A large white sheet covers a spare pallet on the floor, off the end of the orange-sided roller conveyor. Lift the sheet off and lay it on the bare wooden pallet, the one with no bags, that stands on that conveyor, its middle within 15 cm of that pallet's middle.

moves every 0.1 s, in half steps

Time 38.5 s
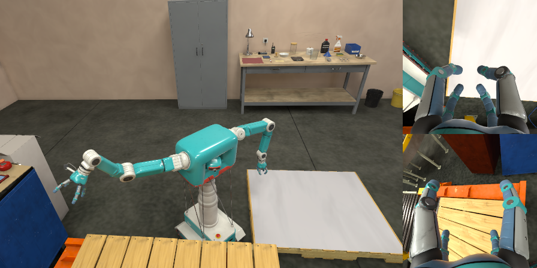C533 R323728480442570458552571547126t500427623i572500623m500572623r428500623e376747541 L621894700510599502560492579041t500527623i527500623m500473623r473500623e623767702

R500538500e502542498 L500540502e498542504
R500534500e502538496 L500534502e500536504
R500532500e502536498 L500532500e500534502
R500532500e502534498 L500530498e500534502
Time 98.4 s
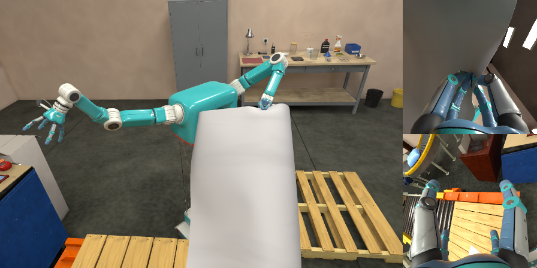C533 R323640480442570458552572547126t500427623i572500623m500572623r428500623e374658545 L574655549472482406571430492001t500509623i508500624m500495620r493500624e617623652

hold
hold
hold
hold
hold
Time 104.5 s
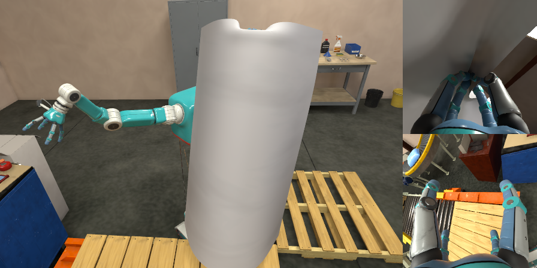C533 R323640480442570458552572547126t500427623i572500623m500572623r428500623e374658545 L543549504469431435585450513001t500508623i508500624m500494622r494500623e567617604

hold
hold
hold
hold
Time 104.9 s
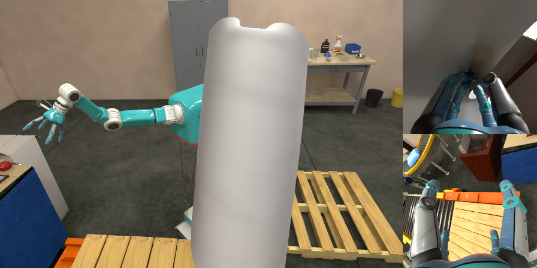C533 R323640480442570458552572547126t500427623i572500623m500572623r428500623e374658545 L544548503470430435586451514001t500508623i508500624m500494622r494500622e565618602

hold
hold
hold
hold
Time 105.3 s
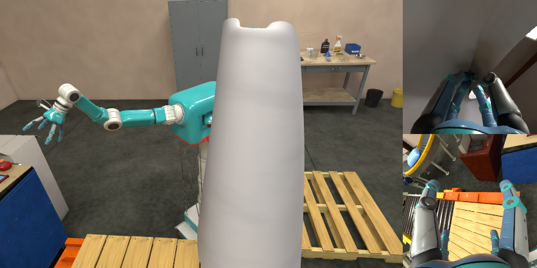C533 R323640480442570458552572547126t500427623i572500623m500572623r428500623e374658545 L543548503470430435586451514001t500508623i508500624m500494622r494500622e565618602

hold
Lr537500461
hold
hold
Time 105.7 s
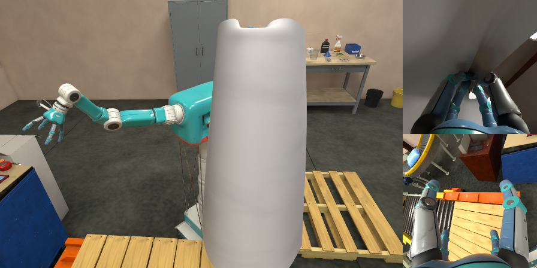C533 R323640480442570458552572547126t500427623i572500623m500572623r428500623e374658545 L544548503470430435586451514001t500508623i508500624m500494622r494500622e565618602

Lr537500462
hold
hold
hold
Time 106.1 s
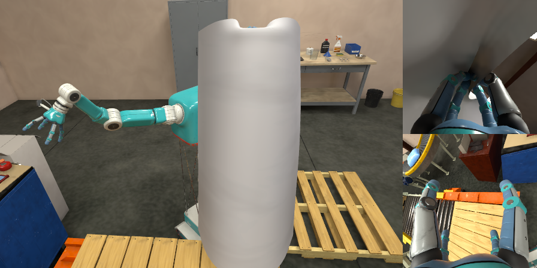C533 R323640480442570458552572547126t500427623i572500623m500572623r428500623e374658545 L544548503470430435586451514001t500508623i508500624m500494622r494500622e565618602

hold
hold
hold
hold
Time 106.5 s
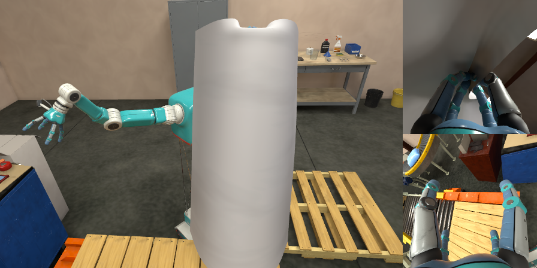C533 R323640480442570458552572547126t500427623i572500623m500572623r428500623e374658545 L544548503470430435586451514001t500508623i508500624m500494622r494500622e565618602

hold
hold
hold
hold
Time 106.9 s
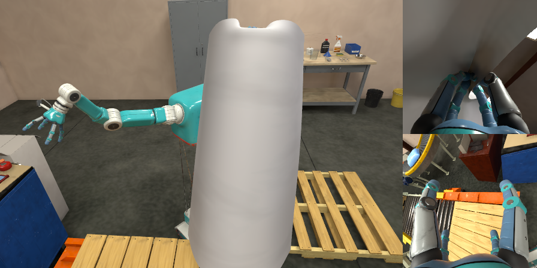C533 R323640480442570458552572547126t500427623i572500623m500572623r428500623e374658545 L544548503470430435586451514001t500508623i508500624m500494622r494500622e565618602

hold
hold
hold
hold
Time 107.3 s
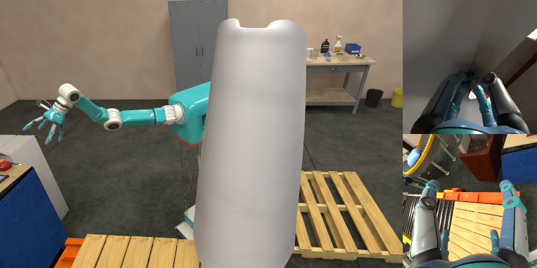C533 R323640480442570458552572547126t500427623i572500623m500572623r428500623e374658545 L544548503470430435586451514001t500508623i508500624m500494622r494500622e565618602

hold
hold
hold
hold
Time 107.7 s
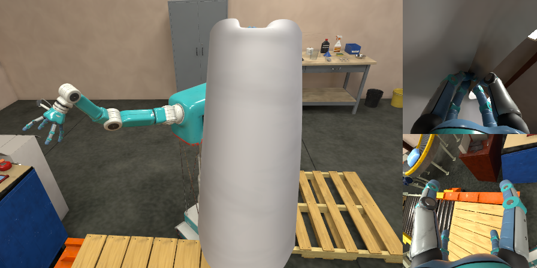C533 R323640480442570458552572547126t500427623i572500623m500572623r428500623e374658545 L544548503470430435586451514001t500508623i508500624m500494622r494500622e565618602

hold
hold
hold
hold
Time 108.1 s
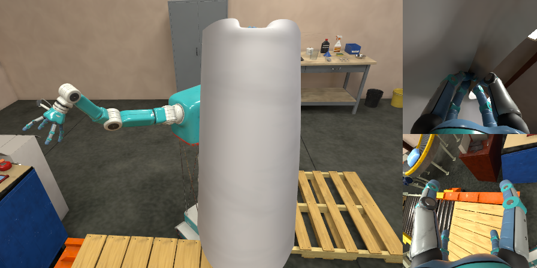C533 R323640480442570458552572547126t500427623i572500623m500572623r428500623e374658545 L544548503470430435586451514001t500508623i508500624m500494622r494500622e565618602

hold
hold
hold
hold
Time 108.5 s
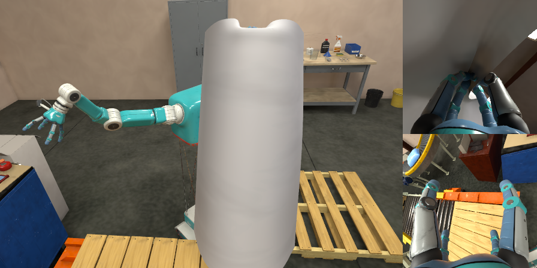C533 R323640480442570458552572547126t500427623i572500623m500572623r428500623e374658545 L544548503470430435586451514001t500508623i508500624m500494622r494500622e565618602

hold
hold
hold
hold
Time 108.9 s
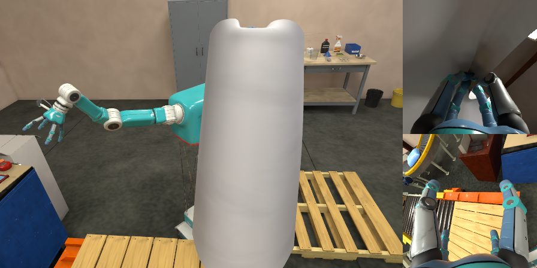C533 R323640480442570458552572547126t500427623i572500623m500572623r428500623e374658545 L544548503470430435586451514001t500508623i508500624m500494622r494500622e565618602

hold
hold
hold
hold
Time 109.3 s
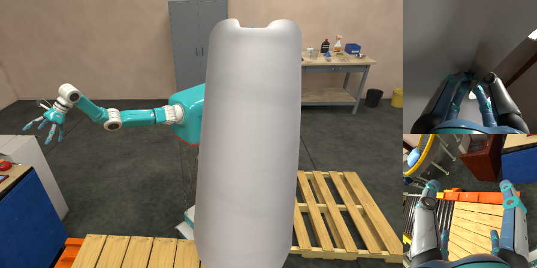C533 R323640480442570458552572547126t500427623i572500623m500572623r428500623e374658545 L544548503470430435586451514001t500508623i508500624m500494622r494500622e565618602

hold
hold
hold
hold
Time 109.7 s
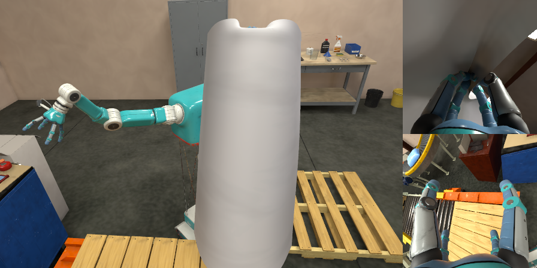C533 R323640480442570458552572547126t500427623i572500623m500572623r428500623e374658545 L544548503470430435586451514001t500508623i508500624m500494622r494500622e565618602

hold
hold
hold
hold
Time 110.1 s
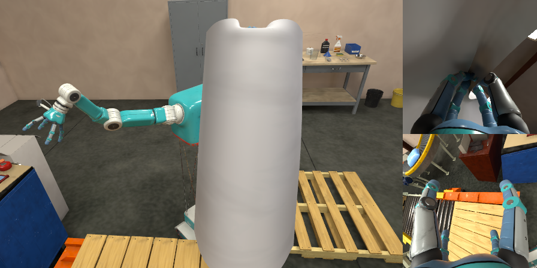C533 R323640480442570458552572547126t500427623i572500623m500572623r428500623e374658545 L544548503470430435586451514001t500508623i508500624m500494622r494500622e565618602

hold
hold
hold
hold
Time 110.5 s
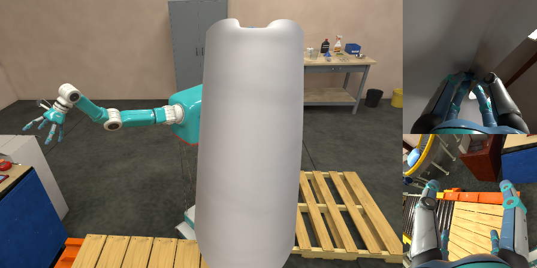C533 R323640480442570458552572547126t500427623i572500623m500572623r428500623e374658545 L544548503470430435586451514001t500508623i508500624m500494622r494500622e565618602

hold
hold
hold
hold
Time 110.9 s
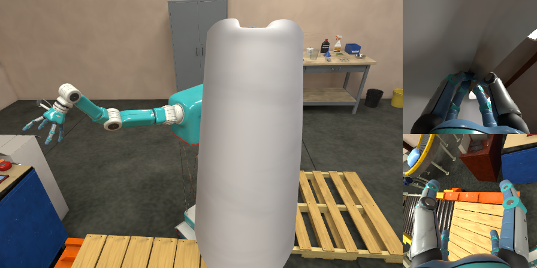C533 R323640480442570458552572547126t500427623i572500623m500572623r428500623e374658545 L544548503470430435586451514001t500508623i508500624m500494622r494500622e565618602

hold
hold
hold
hold
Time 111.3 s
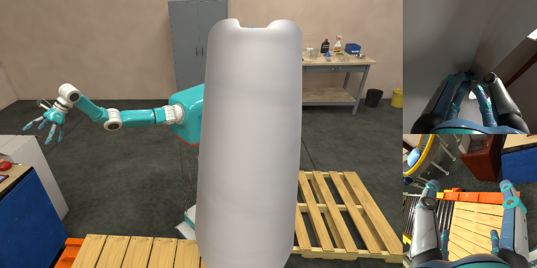C533 R323640480442570458552572547126t500427623i572500623m500572623r428500623e374658545 L544548503470430435586451514001t500508623i508500624m500494622r494500622e565618602

hold
hold
hold
L475496512500506500500
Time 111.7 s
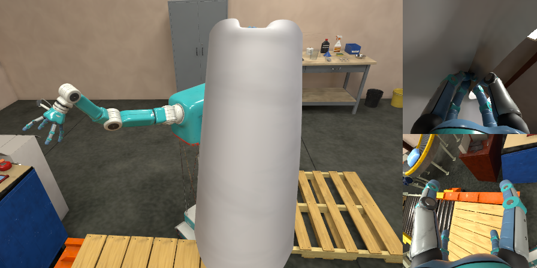C533 R323640480442570458552572547126t500427623i572500623m500572623r428500623e374658545 L544548503470430435586451514001t500508623i508500624m500494622r494500622e565618602

L450498524500512502500e514476523
L433502533498520504500e512476525
L431514533498522502500
L460542523504516504500
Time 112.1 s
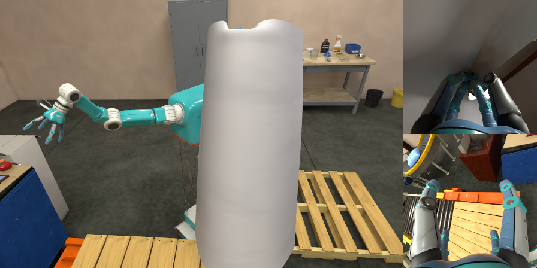C533 R323640480442570458552572547126t500427623i572500623m500572623r428500623e374658545 L531550509463429439588452503001t500508623i508500624m500494622r494500622e568614607

L501568510512508507500
L532582500516502507500
L544582499514498505500e554504524
L538586505514498503500e550502528
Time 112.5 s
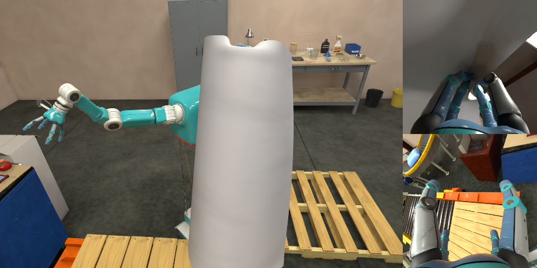C533 R323640480442570458552572547126t500427623i572500623m500572623r428500623e374658545 L536568510465435433590456496001t500508623i508500624m500494622r494500622e581614612

L527590514514498503500
L516594525512498497500
L512592535509500491500
L501592540509502489500
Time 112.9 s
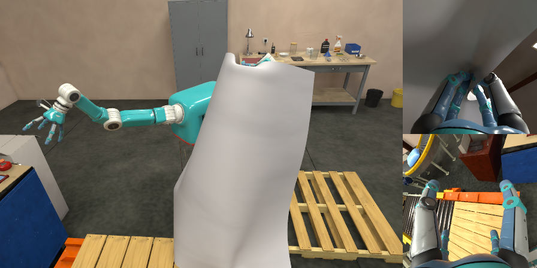C533 R323640480442570458552572547126t500427623i572500623m500572623r428500623e374658545 L541588515465442427589455493001t500508623i508500624m500494622r494500622e592615619

L491586545507502486500
L484586551507502484500
L484584551505502484500
L488584551505502486500
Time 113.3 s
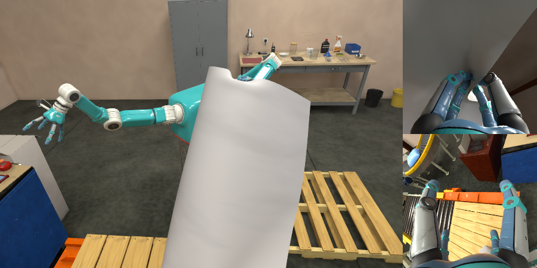C533 R323640480442570458552572547126t500427623i572500623m500572623r428500623e374658545 L539608525459450424584446490001t500508623i508500624m500494622r494500622e599615625

L497582548505502486500e521506520
L505584544509504489500m500535464e523508520
L511588543513504491500
L519586537515504493500
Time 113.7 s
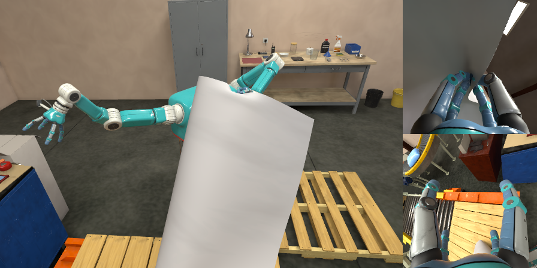C533 R323640480442570458552572547126t500427623i572500623m500572623r428500623e374658545 L540627535454459422579440485001t500508623i508500624m500494622r494500622e604617629

L526590532517506491500
L532590526519506491500
L536586523517506493500r537500461
L533576520516504495500
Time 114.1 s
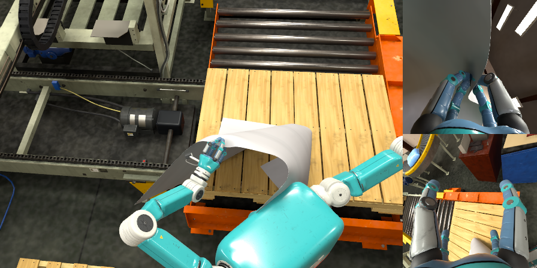C557 R720829512559570541447572454126t500427623i572500623m500572623r428500623e668847449 L495836457553472580426439528002t500508623i508500624m500493621r494500623e427813366

L471564483486504505500
L479548487490504506500e485516489
L484536491494502504500e490512496
L492518496e494506498
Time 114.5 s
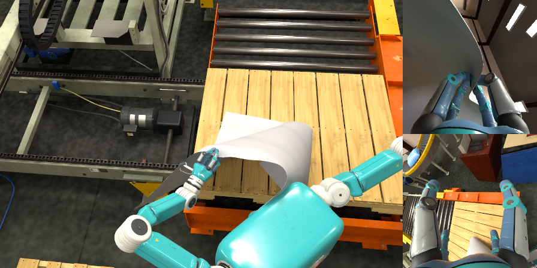C557 R720829512559570541447572454126t500427623i572500623m500572623r428500623e668847449 L490848454556480581429439534002t500508623i508500624m500493621r495500623e423817364

hold
L500498498500502500500
hold
hold
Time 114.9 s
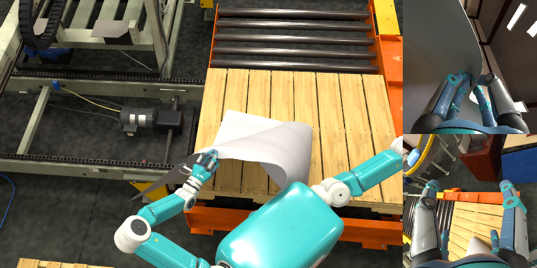C557 R720829512559570541447572454126t500427623i572500623m500572623r428500623e668847449 L489849454556480580429439535002t500508623i508500624m500493621r495500623e423818363

hold
hold
hold
hold
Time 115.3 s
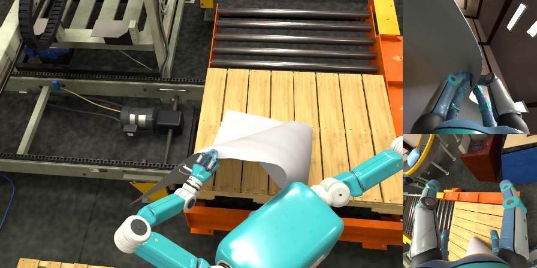C557 R720829512559570541447572454126t500427623i572500623m500572623r428500623e668847449 L489849454556480580429439535002t500508623i508500624m500493621r495500623e423818363

hold
hold
hold
L498474506502498500500
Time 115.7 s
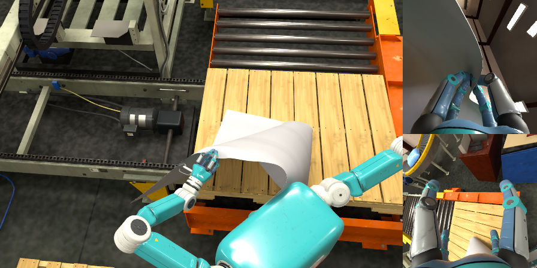C557 R720829512559570541447572454126t500427623i572500623m500572623r428500623e668847449 L489849454556480580429439535002t500508623i508500624m500493621r495500623e423818363

L493446512506498498500
L489422515512498497500
L487410517512496497500
L483404519512496497500
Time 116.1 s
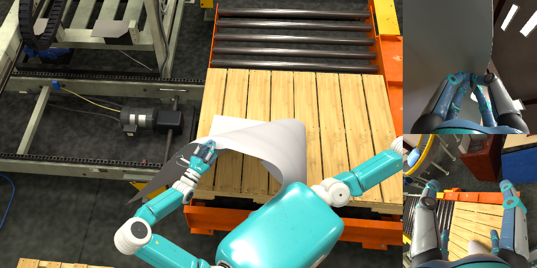C557 R720829512559570541447572454126t500427623i572500623m500572623r428500623e668847449 L487834458554474580427438529002t500508623i508500624m500494621r495500623e424814360

L483402519514496495500e513474487
L485404519514496495500
L485404519514496495500
L485404519514496495500
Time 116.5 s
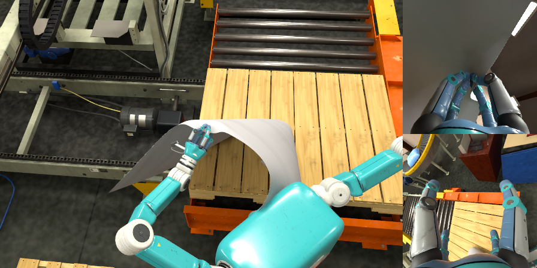C557 R720829512559570541447572454126t500427623i572500623m500572623r428500623e668847449 L483814463550465579424438521001t500508623i508500624m500494621r494500622e427809358

L483404519514496495500
L485402519514496497500e518482503
L485402519514496497500e520482507
L487404519514496495500e517486511
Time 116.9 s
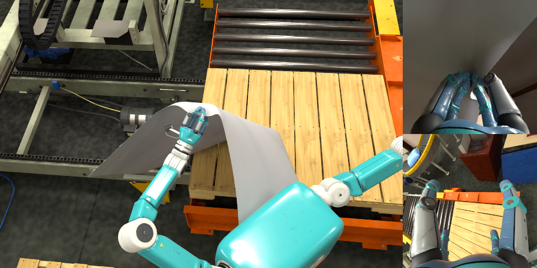C557 R720829512559570541447572454126t500427623i572500623m500572623r428500623e668847449 L480793467547456576422439513001t500508623i508500624m500494621r494500622e430805358

L483402517514494495500e517488515
L481404515516494495500e517490515
L477402511518494493500e517492517
L474406507516496495500e515492515
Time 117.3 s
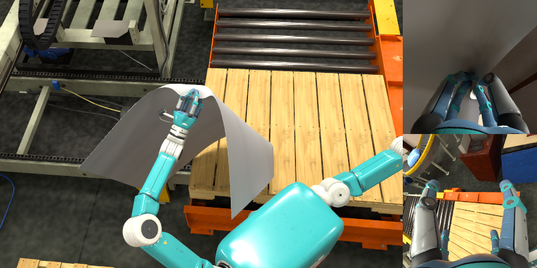C557 R720829512559570541447572454126t500427623i572500623m500572623r428500623e668847449 L476773471542445573419442503001t500508623i508500624m500494622r494500622e434803362

L470404503514496495500
L464406494514494495500
L461412486512494495500r537500462
L455420478512494495500
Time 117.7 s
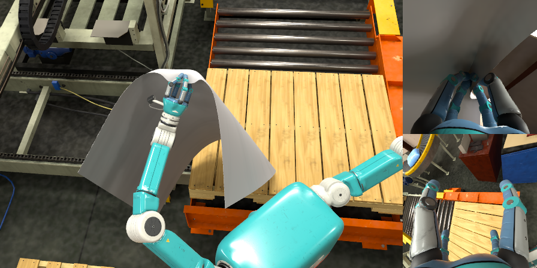C557 R720829513559570541447572454126t500427623i572500623m500572623r428500623e668847449 L468753471537438569417445495001t500508623i508500624m500494622r494500622e437801363

L453428472512494495500e502492490
L457440472512494495500e502492490
L465450476510496494500e502496494
L475462485508498496500e502500498
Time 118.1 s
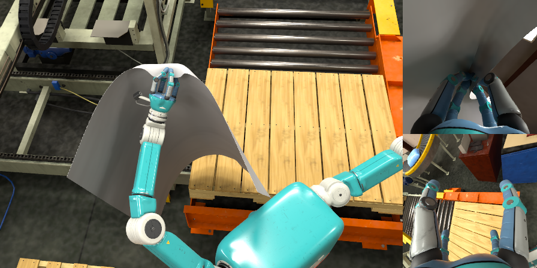C557 R720829512559570541447572454126t500427623i572500623m500572623r428500623e668847449 L458740465532431565415449488001t500508623i508500624m500494622r494500622e437800361

L483470489506498498500e502500500
L492484494e502500500
hold
hold
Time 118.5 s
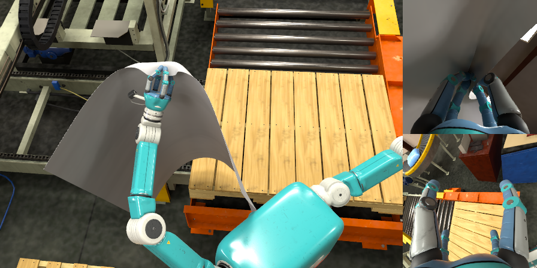C557 R720829512559570541447572454126t500427623i572500623m500572623r428500623e668847449 L456737464531430564415449486001t500508623i508500624m500494622r494500622e437800361

hold
hold
L502496498504500500500
hold
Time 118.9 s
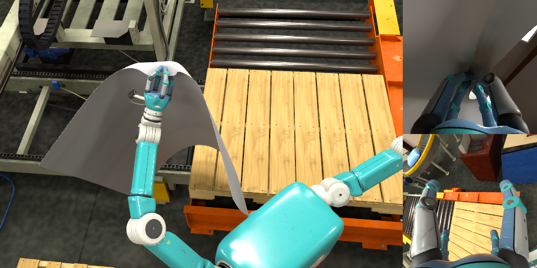C557 R720829513559570541447572454126t500427623i572500623m500572623r428500623e668847449 L456737464531430564415450486001t500508623i508500624m500494622r494500622e437800361

hold
hold
hold
hold
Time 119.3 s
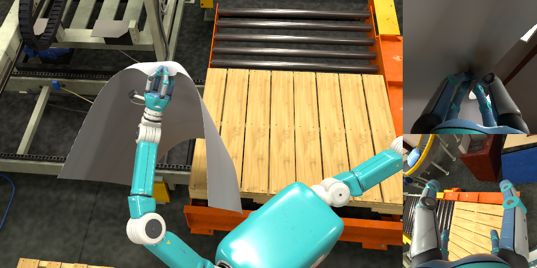C557 R720829513559570541447572454126t500427623i572500623m500572623r428500623e668847449 L456737464531429564415450486001t500508623i508500624m500494622r494500622e437800361

hold
hold
hold
hold
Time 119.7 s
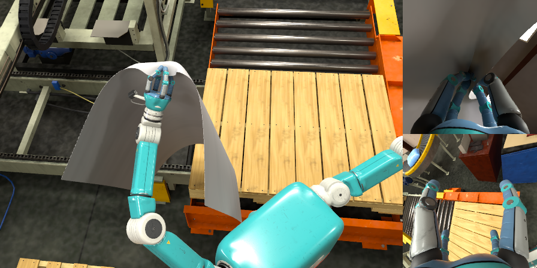C557 R720829513559570541447572454126t500427623i572500623m500572623r428500623e668847449 L456737464531429564415450486001t500508623i508500624m500494622r494500622e437800361

hold
hold
hold
hold
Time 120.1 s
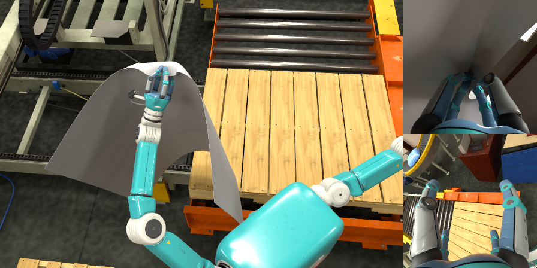C557 R720829512559570541447572454126t500427623i572500623m500572623r428500623e668847449 L456737464531429564415450486001t500508623i508500624m500494622r494500622e437800361

hold
hold
hold
hold
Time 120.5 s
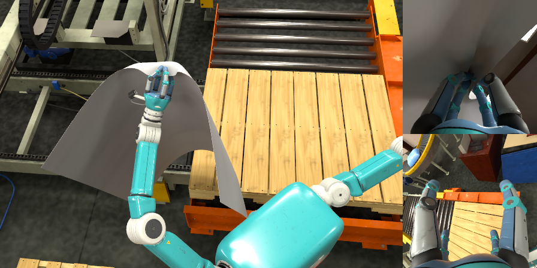C557 R720829512559570541447572454126t500427623i572500623m500572623r428500623e668847449 L456737464531429564415450486001t500508623i508500624m500494622r494500622e437800361

hold
hold
hold
hold
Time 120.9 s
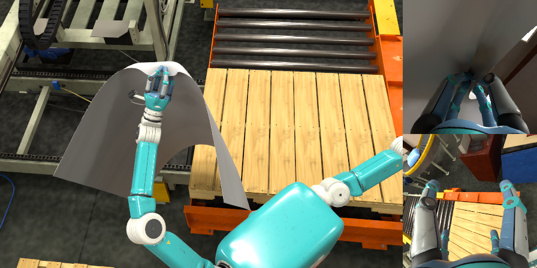C557 R720829513559570541447572454126t500427623i572500623m500572623r428500623e668847449 L456737464531429564415450486001t500508623i508500624m500494622r494500622e437800361

hold
hold
hold
hold
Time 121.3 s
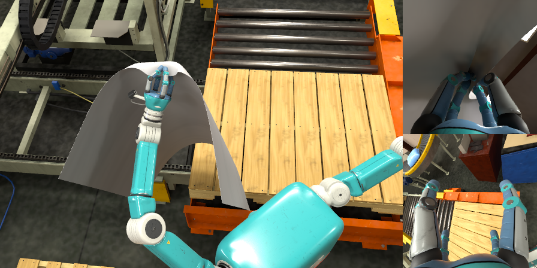C557 R720829513559570541447572454126t500427623i572500623m500572623r428500623e668847449 L456737464531429564415450486001t500508623i508500624m500494622r494500622e437800361

hold
hold
hold
hold
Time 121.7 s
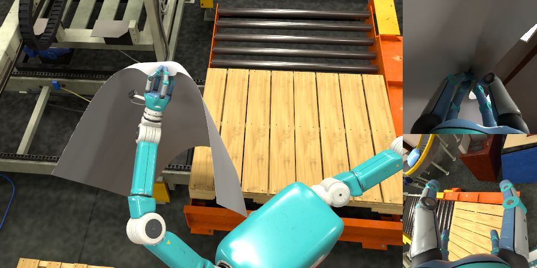C557 R720829513559570541447572454126t500427623i572500623m500572623r428500623e668847449 L456737464531429564415450486001t500508623i508500624m500494622r494500622e437800361

hold
hold
hold
hold
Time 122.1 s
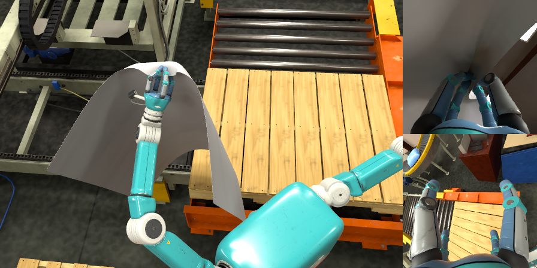C557 R720829513559570541447572454126t500427623i572500623m500572623r428500623e668847449 L456737464531429564415450486001t500508623i508500624m500494622r494500622e437800361

hold
hold
hold
hold
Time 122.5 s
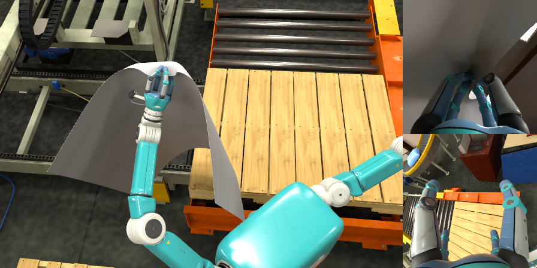C557 R720829513559570541447572454126t500427623i572500623m500572623r428500623e668847449 L456737464531429564415450486001t500508623i508500624m500494622r494500622e437800361

hold
hold
hold
hold
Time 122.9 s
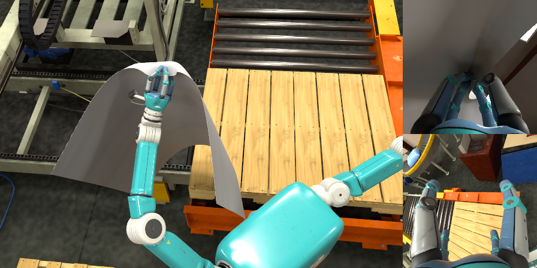C557 R720829513559570541447572454126t500427623i572500623m500572623r428500623e668847449 L456737464531429564415450486001t500508623i508500624m500494622r494500622e437800361

hold
hold
hold
hold
